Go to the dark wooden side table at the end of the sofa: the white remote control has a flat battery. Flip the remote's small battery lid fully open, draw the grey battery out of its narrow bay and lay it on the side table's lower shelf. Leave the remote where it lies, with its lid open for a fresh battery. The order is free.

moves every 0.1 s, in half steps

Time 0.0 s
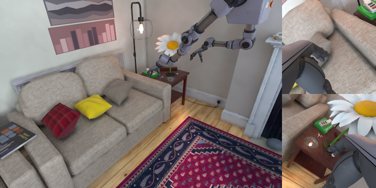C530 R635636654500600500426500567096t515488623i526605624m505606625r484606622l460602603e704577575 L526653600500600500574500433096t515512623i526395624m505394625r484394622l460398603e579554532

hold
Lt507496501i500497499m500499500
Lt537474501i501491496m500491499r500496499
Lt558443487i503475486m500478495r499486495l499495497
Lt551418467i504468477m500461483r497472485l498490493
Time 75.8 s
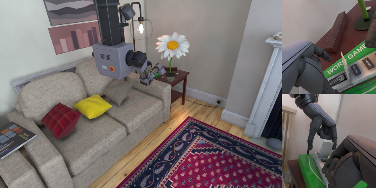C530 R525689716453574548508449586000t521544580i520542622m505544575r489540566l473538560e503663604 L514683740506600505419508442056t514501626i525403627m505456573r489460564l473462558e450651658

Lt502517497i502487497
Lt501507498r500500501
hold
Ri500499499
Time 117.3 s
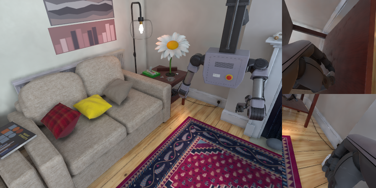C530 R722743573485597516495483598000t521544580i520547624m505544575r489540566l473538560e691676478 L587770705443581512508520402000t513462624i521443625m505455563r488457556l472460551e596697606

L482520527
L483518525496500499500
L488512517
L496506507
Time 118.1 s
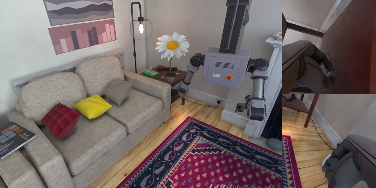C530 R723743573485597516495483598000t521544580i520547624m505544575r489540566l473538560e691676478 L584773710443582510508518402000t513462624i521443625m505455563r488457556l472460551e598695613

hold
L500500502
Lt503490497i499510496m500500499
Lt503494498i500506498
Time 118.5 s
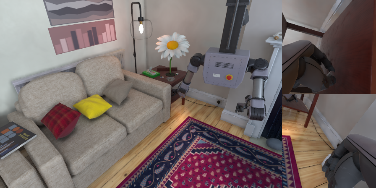C530 R723743573485597516495483598000t521544580i520547624m505544575r489540566l473538560e691676478 L584773710443582510508518402000t514463624i521443625m505455563r488457556l472460551e598695613

Li500505498m500501501r500500501
Ll500500501
Lm500501502
L500504500r500501501
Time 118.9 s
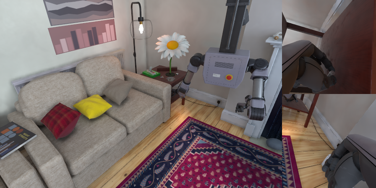C530 R723743573485597516495483598000t521544580i520547624m505544575r489540566l473538560e691676478 L584773710443582510508518402000t516463624i521442625m505456564r488457557l472460552e598695613

L500508500
L500510502t501494498m500500501
L500510502
L500508500
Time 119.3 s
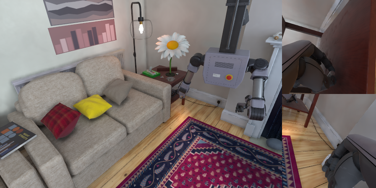C530 R723743573485597516495483598000t521544580i520547624m505544575r489540566l473538560e691676478 L584775710443582510508518402000t515463624i521442625m505456565r488458557l472460552e599695615

L500508498
L500510500
L500510500
L500498500t503493499i500507498
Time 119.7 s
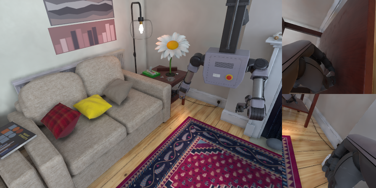C530 R722743573485597516495483598000t521544580i520547624m505544575r489540566l473538560e691676478 L584776710443581510508518402000t514463624i521443625m505456565r488458557l472460552e600695616

Lm500500499
hold
Lr500499499
Lt502493498
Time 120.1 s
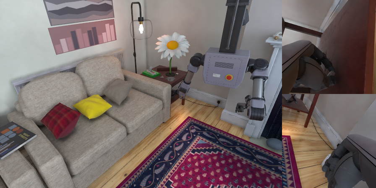C530 R723743573485597516495483598000t521544580i520547624m505544575r489540566l473538560e691676478 L584776710443582510508518402000t515463625i521442625m505456564r488458557l472460552e600695615

hold
Lt501495498i499505498
Lt500499500i500501500
Lt500501500i500499500
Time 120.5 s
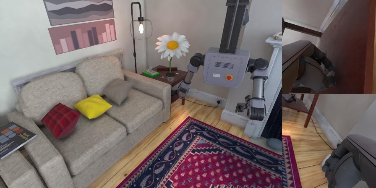C530 R723743573485597516495483598000t521544580i520547624m505544575r489540566l473538560e691676478 L584776710443582510508518402000t515464625i521441625m505456564r488457556l472460552e600695615

hold
Lt500501500i500499500
Lt500502500i500499500
Lt500505500i500496500
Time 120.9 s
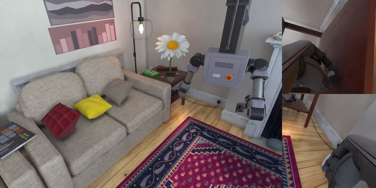C530 R723743573485597516495483598000t521544580i520547624m505544575r489540566l473538560e691676478 L584776710443582510508518402002t514465624i522440625m505456564r488457556l472460552e600695615

Lt501506500
hold
Lt501504500i500501500
hold
Lt501503501
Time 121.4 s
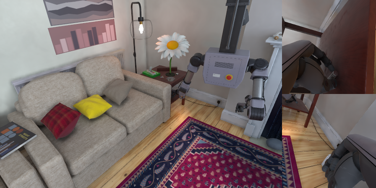C530 R722743573485597516495483598000t521544580i520547624m505544575r489540566l473538560e691676478 L584776710443582510508518402007t515469624i522438625m505456564r488457556l472460552e600695615

hold
hold
hold
L501494496t501505500i500499500m500500502r500501503l500501502
L503484495m500501505r500501505l500501504
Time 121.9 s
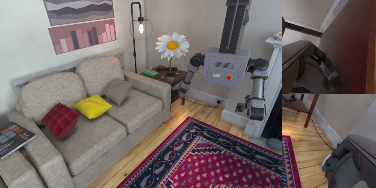C530 R723743573485597516495483598000t521544580i520547624m505544575r489540566l473538560e691676478 L584775710443582510508518402010t515472625i522438625m505456565r488458558l472461553e600695615

L506474492502500500500t500505500i500496500m500500506r500501505l500502505
L510470489504500501500t499500500i500497500m500500506r500501505l500501504
L516468480506500501500t500502500i501495500m500500505r500501504l500501503
L524468470506502501500t500505500i501493500r500501504l500500502
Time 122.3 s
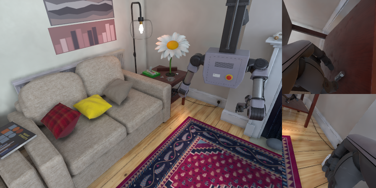C530 R723743573485597516494483598000t521544580i520547624m505544575r489540566l473538560e691676478 L587768707443581513508521403015t515475625i522433625m505457573r489459564l473462558e597696609

L536474452504502501500t500507500i501491500m500500502
L547480437l500500501
L553484430502500501500
L555484429504500499500
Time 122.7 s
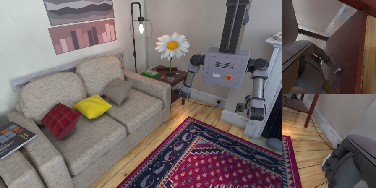C530 R723743573485597516494483598000t521544580i520547624m505544575r489540566l473538560e691676478 L597764694443581515507523403025t515481625i523426625m505456574r489460566l473462559e597698595

L555482427504500499500
L553482430502500501500
L553484430502500501500
L554484432
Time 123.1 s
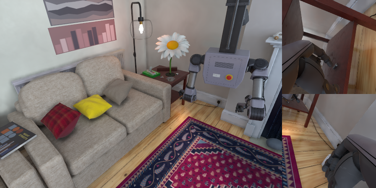C530 R723743573485597516494483598000t521544580i520547624m505544575r489540566l473538560e691676478 L609760678443580517507525404025t515481625i523425625m505456574r489460566l473462559e603699580

L554484432502502500500
L548486435504502499500
L529492458502500500500
hold
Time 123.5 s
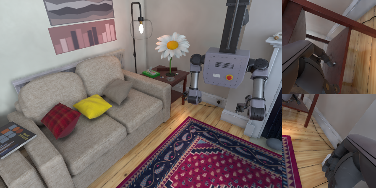C530 R723743573485598516494483598000t521544580i520547624m505544575r489540566l473538560e691676478 L617757667443580519506527404025t515481625i523425625m505456574r489460566l473462559e610697568

hold
hold
L500500500
hold
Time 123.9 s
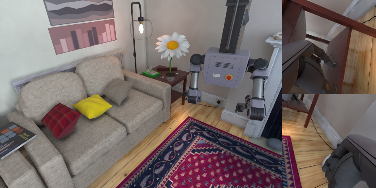C530 R723743573485597516494483598000t521544580i520547624m505544575r489540566l473538560e691676478 L617757668443580519506527404025t515481625i523425625m505456574r489460566l473462559e610697568

L501500496
L501500496
hold
hold
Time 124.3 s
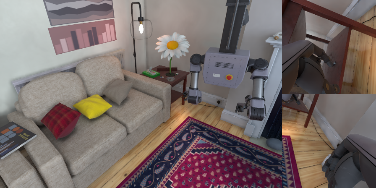C530 R722743573485597516495483598000t521544580i520547624m505544575r489540566l473538560e691676478 L617757667443580519506527404025t515481625i523425625m505456574r489460566l473462559e610697567

hold
hold
hold
hold
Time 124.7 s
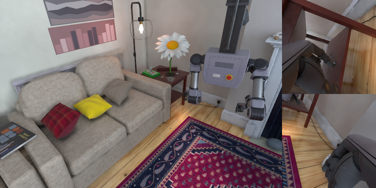C530 R723743573485597516495483598000t521544580i520547624m505544575r489540566l473538560e691676478 L617757667443580519506527404025t515481625i523425625m505456574r489460566l473462559e610697567

hold
hold
hold
hold
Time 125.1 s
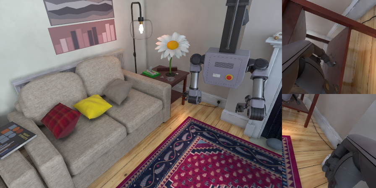C530 R723743573485597516495483598000t521544580i520547624m505544575r489540566l473538560e691676478 L617757667443580519506527404025t515481625i523425625m505456574r489460566l473462559e610697567

done
